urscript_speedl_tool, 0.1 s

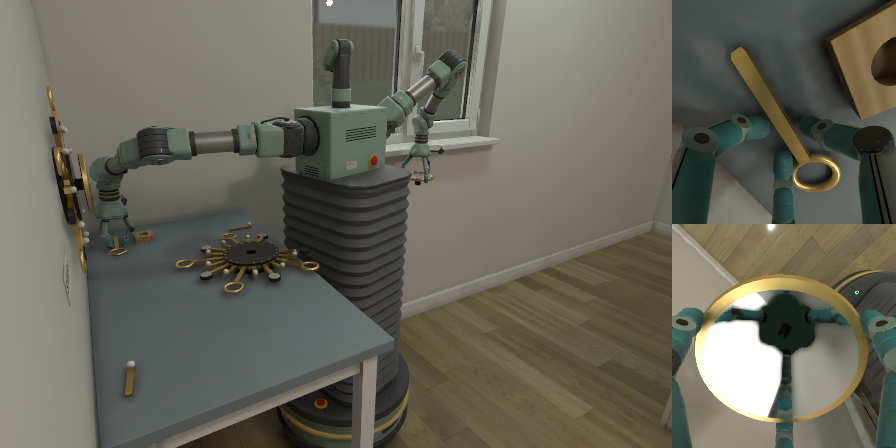R 374 455 1851, 0 100 0, -69 0 -72, 137, tips 0 -79 146, 65 38 148, -66 38 147. L -728 548 1281, -5 100 -3, 86 6 51, 30, tips 0 24 146, 19 -12 145, -19 -12 145. Base. Camera 1404, 0 35 94, 100 -1 0

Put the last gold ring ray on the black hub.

speedl(in_tool([0.000, 0.000, 0.000, 0.00, 0.00, 0.00]), a=5) # right
rq_move(36) # right
set_thumb([0.000, 0.000, 0.000]) # right
set_index([0.000, 0.000, 0.000]) # right
set_middle([0.000, 0.000, 0.000]) # right
speedl(in_tool([-0.001, -0.001, -0.004, 0.00, 0.00, 0.00]), a=5) # left
rq_move(194) # left
set_thumb([0.000, 0.000, 0.000]) # left
set_index([0.000, 0.000, 0.000]) # left
set_middle([0.000, 0.000, 0.000]) # left
set_base([0.000, 0.000, 0.00])
